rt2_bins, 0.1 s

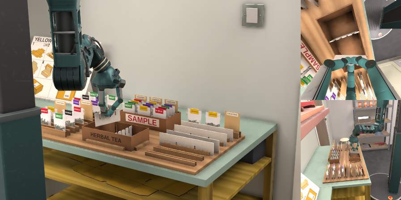R 334 186 115, 1 2 -100, -85 52 0, 0, tips 0 -7 151, 6 3 152, -9 5 153. Base. Camera -599 -1185 614, 61 75 -27, 77 -64 -1

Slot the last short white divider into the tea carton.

0 128 129 128 128 128 130 249 128 128 128 128 128 128 128 128 128 128 128 128
